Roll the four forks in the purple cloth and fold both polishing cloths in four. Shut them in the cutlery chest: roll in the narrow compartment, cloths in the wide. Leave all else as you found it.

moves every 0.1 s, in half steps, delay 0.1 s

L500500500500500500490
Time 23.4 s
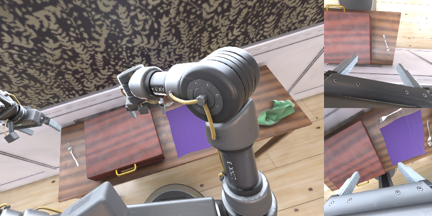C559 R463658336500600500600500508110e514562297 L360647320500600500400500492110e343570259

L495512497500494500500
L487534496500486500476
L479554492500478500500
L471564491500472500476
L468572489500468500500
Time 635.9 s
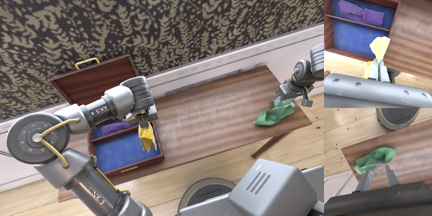C559 R607687353500600500402500480041e660600328 L454668326488599497596513526003e423578283

L434498484498500508500e479496474
L434500486498500508500
L432502485498500508500
L432502485498500508500
L432502485498500508500
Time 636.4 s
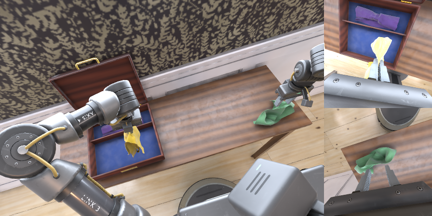C559 R607687353500600500402500480041e660600328 L437668322482598495595519526003e417578277

L430504484497500510500
L430506484497500510500e481504480
L430508484497500510500e481506480
L434508484497500510500e482508482
L436510485497500510500e483510485
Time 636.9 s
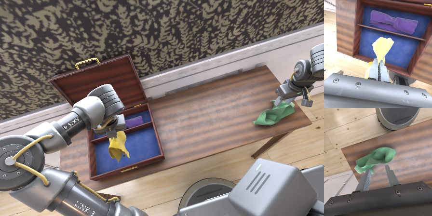C559 R607687353500600500402500480041e660600328 L419670318475597493593526526003e411581272

L439512484497500510500
L443512486497500512500
L446516487498500513500
L451528487498500514500
L454542489496500518500
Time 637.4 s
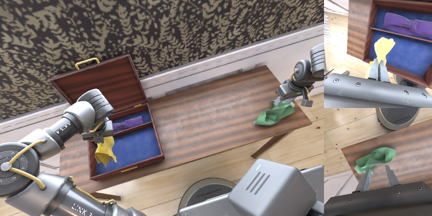C559 R607687353500600500402500480041e660600328 L405673315466594491590535525003e407584270

L460552490496500518500
L468552493497500516500
L480534495497500510500
hold
hold
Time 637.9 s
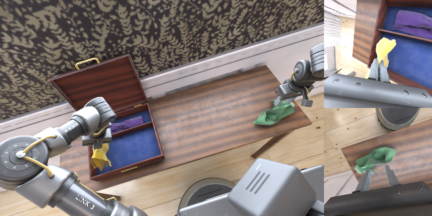C559 R607687353500600500402500480041e660600328 L397684313455589488585546524003e406590275

L503498499
hold
hold
hold
hold
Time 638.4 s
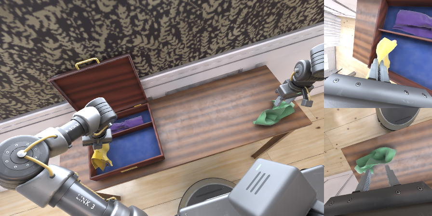C559 R607687353500600500402500480041e660600328 L397684313455589488585546524003e406590275

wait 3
L487502496499500502500
L470504492
L459506489500500504500
L457506488
L462506491500500504500
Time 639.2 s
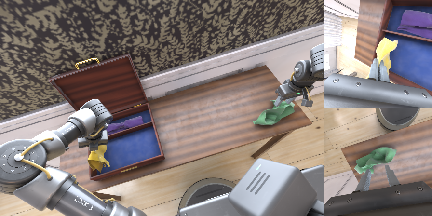C559 R607687353500600500402500480041e660600328 L390685311454588488584548524003e403591273

L472508493
L488514497498500504500
L503520499498500504500
L512524503
L515524505501500503500
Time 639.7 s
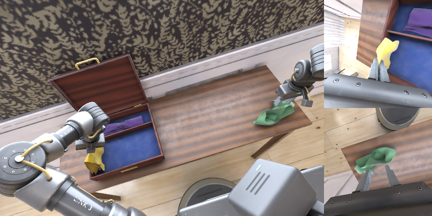C559 R607687353500600500402500480041e660600328 L387689310452586487583550524003e402594274

L520522505501500503500
L526518506498500504500
L532516507
L536516508499500502500
L534520507499500502500
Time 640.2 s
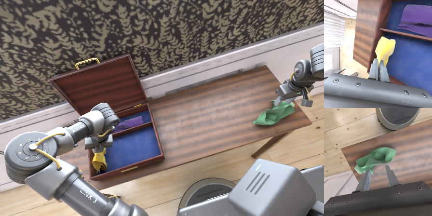C559 R607687353500600500402500480041e660600328 L394694312450585486582552523003e406597281

L533522509
L530524508499500502500
L526520506
L516512503
hold
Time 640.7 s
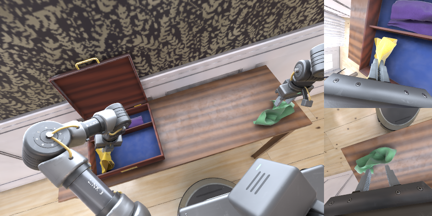C559 R607687353500600500402500480041e660600328 L401699314448584486581554523003e410599289

hold
hold
L510514503501500503500
L522528506
L531536508498500504500
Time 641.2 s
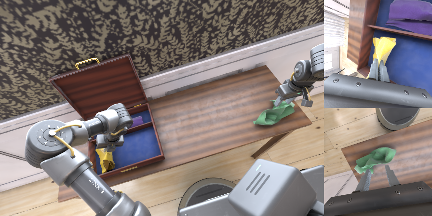C559 R607687353500600500402500480041e660600328 L403701314448584486581554523003e411601291

L531538508
L530536508499500502500
L524534505501500503500
L521530503
L518528504499500502500
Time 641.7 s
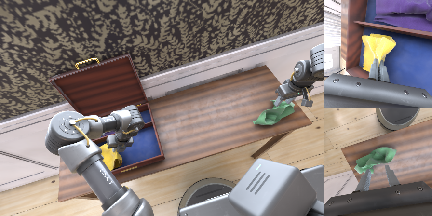C559 R607687353500600500402500480041e660600328 L410710316446583485579556523003e417608300

L513526504
L510526503
L508522502
L506518501
hold
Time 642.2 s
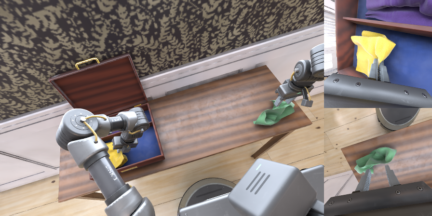C559 R607687353500600500402500480041e660600328 L412716317445582485579557523003e419613304

hold
L500500500
hold
hold
L501500498500500500510
L501500498500500500506
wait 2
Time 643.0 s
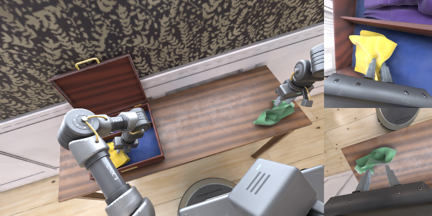C559 R607687353500600500402500480041e660600328 L413716316446583485579556523009e419613304

hold
hold
L502498501500500500509
hold
L505498503500500500508
L508498502
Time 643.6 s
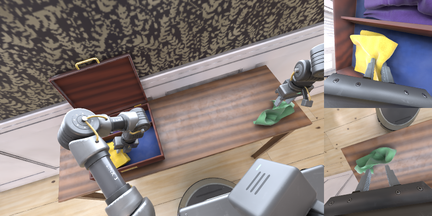C559 R607687353500600500402500480041e660600328 L413716317445583485579557523020e420613304

L514496502
L518492504
L523490507
L526488506
L528482507501500498503e524480509
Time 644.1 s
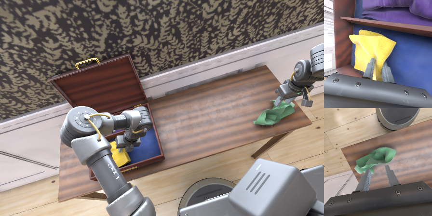C559 R607687353500600500402500480041e660600328 L417715318445583485579557523020e423612307

L528472507503500495500e524456500
L528460507503500488500e512442484
L531452506504500482500e491442467
L531444506504500478500e475444455
L531440506505500476500
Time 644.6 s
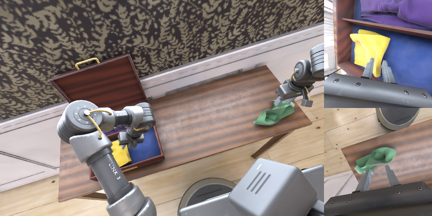C559 R607687353500600500402500480041e660600328 L425706320453587488584549524023e424600302

L532438507506500474504
L535438506507500472500
L538438505507500472500
L539446506506500474500
L544456510505500476500
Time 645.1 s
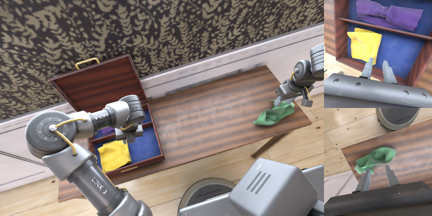C559 R607687353500600500402500480041e660600328 L433690321474596493593527526027e416589288

L553466514505500480500
L563474517504500482500e507486495
L574478518504500482500e516488503
L578478517504500482500e518490509
L577480519503500484500e520494514
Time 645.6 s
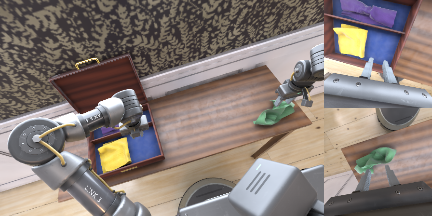C559 R607687353500600500402500480041e660600328 L449682325491600497596510527027e417586286

L569484518502500486500e519496516
L557490514503500488500
L540492510502500492500
L520496505
hold
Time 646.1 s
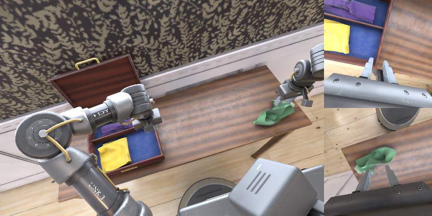C559 R607687353500600500402500480041e660600328 L463679329500600500596500527027e421585289

hold
hold
R490504497498508499497
R480508495498516499496
R472510493499524497500
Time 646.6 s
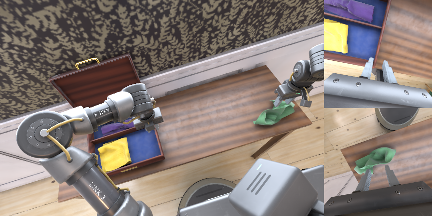C559 R605687353500600499401500485037e658599330 L463679329500600499596500527027e421586289

R468510493497526496500
R466512493497528496500
R464514492499530497496
R466516493499532497500
R466516493499532497500e460494523
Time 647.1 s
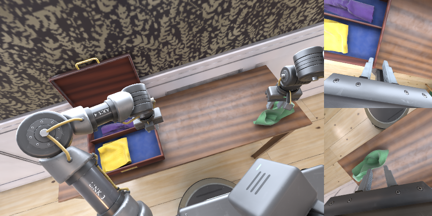C559 R597691351503600498401503511033e649599336 L463679329500600499596500527027e421585289

R468518493499532497500
R472520493499532497500
R476526495501532498500
R479530497502532501500
R481538498502532501500
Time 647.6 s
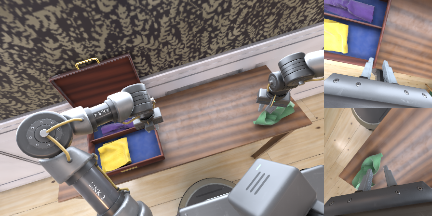C559 R590697350504600497408505538033e641600342 L463679329501600499596500527027e421586289

R483542498501532498500
R483546498501532498500
R484544497503530499500
R487538498502526501500e489540519
R492530498500520500500e495536515
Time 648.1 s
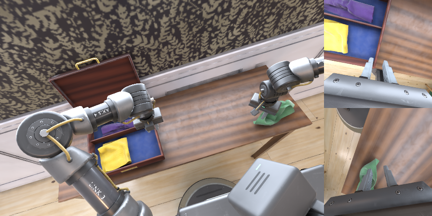C559 R586707349504600497421505561033e636608348 L463679329501600499596500527027e421586289

R496518498500512500500e500524509
hold
hold
hold
hold
R512470503497506507500
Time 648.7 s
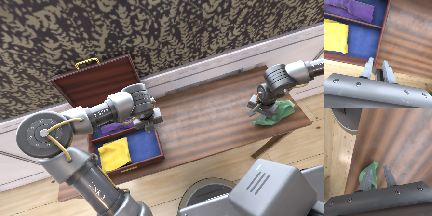C559 R585710349504600497424505565033e636611349 L463679329501600499596500527027e421586289

R522440506492512516497
R531426508491518523500
R539436507490518522500
R544458510488518521500
R546478511487518518500
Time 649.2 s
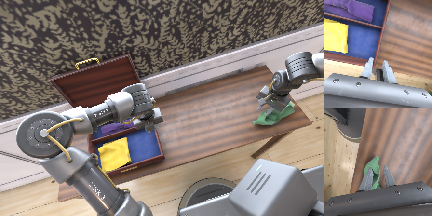C559 R592696351489599490432499573030e657609336 L463679329501600500596500527027e421586289

R551490513486518515500
R556494513484518515500
R560494513484518515497e546522460
R561496511485518513500e541518462
R562496514485518513500
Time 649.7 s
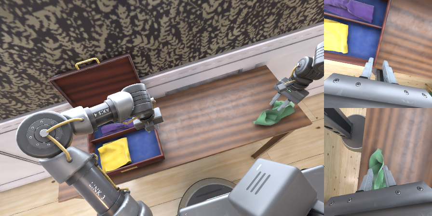C559 R606693354473594481445501583030e671616325 L463679329501600499596500527027e421586289

R562498514483516512500
R562498514483516512500
R561500511483516512500
R561508511481516513500
R562520510478516514500
